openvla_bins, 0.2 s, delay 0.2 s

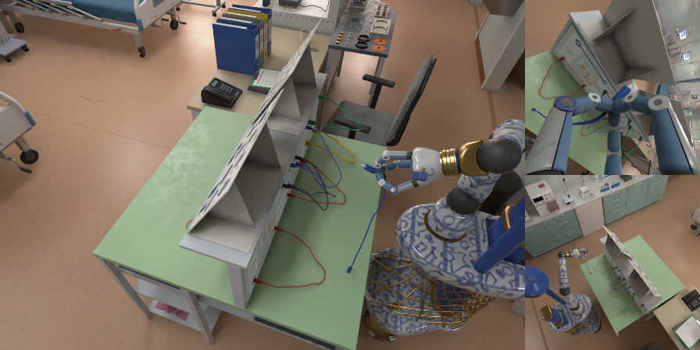R 284 -6 816, -80 13 59, 4 -96 28, 0, tips 0 -8 132, 6 3 130, -7 7 133. Base. Camera 1185, 0 -66 -75

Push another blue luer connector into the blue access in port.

128 128 128 128 128 128 1 128 128 128 128 128 128 128 128 128 128 128 128
